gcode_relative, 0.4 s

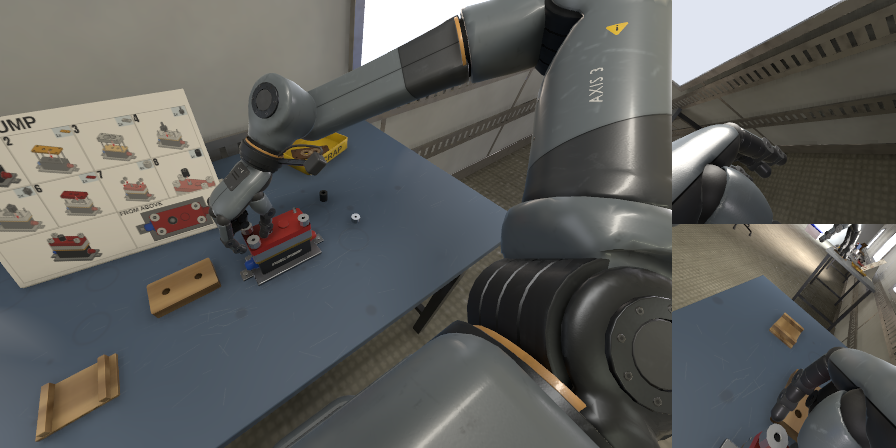R 432 -58 939, -1 0 -100, -8 100 0, 16, tips 16 24 123, 25 68 125, 6 44 70, -13 40 64. L 312 566 1011, 0 1 -100, -70 -71 -1, 96, tips 17 13 122, 29 -106 123, 6 -107 125, -18 -107 121. Base. Camera 117 -41 1286, 57 -35 -74, -52 -85 0

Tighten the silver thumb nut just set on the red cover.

T1 G91 G1 X-1.9 Y1.2 Z12.3 A-0.4 B0.0 C42.4 S16.5
T1 M100 (middle) 0.0 -0.7 2.8
T1 M100 (ring) 0.3 0.2 1.4
